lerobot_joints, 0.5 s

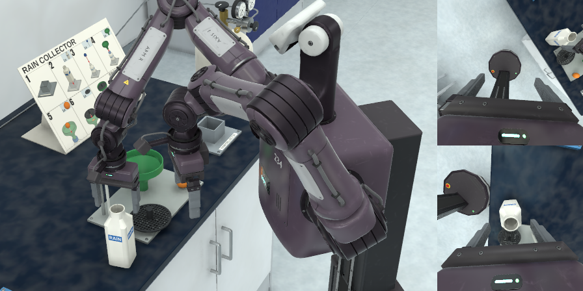R joints -37 133 20 118 -52 17 88, 418 -309 188, 0 0 -100, 85 -53 0, 88. L joints 153 5 -107 115 -48 52 -150, 301 -60 380, 0 0 -100, 0 -100 0, 110. Torso joints 804. Base. Camera 572 1089 1319, -23 -79 -57, -96 29 -1
{"right_j1.pos": -37.0, "right_j2.pos": 132.5, "right_j3.pos": 19.7, "right_j4.pos": 118.4, "right_j5.pos": -52.4, "right_j6.pos": 17.4, "right_j7.pos": 87.6, "right_grip.pos": 80, "left_j1.pos": 153.1, "left_j2.pos": 5.5, "left_j3.pos": -107.1, "left_j4.pos": 114.8, "left_j5.pos": -47.7, "left_j6.pos": 51.6, "left_j7.pos": -150.0, "left_grip.pos": 100, "t1.pos": 803.6, "forward.pos": 0.0, "left.pos": 0.0, "turn_left.pos": 0.0}

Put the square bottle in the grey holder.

{"right_j1.pos": -50.0, "right_j2.pos": 133.8, "right_j3.pos": 20.0, "right_j4.pos": 114.5, "right_j5.pos": -45.1, "right_j6.pos": 9.8, "right_j7.pos": 87.6, "right_grip.pos": 80, "left_j1.pos": 153.1, "left_j2.pos": 5.5, "left_j3.pos": -107.0, "left_j4.pos": 114.8, "left_j5.pos": -47.7, "left_j6.pos": 51.6, "left_j7.pos": -149.9, "left_grip.pos": 100, "t1.pos": 803.5, "forward.pos": 0.0, "left.pos": 0.0, "turn_left.pos": 0.0}
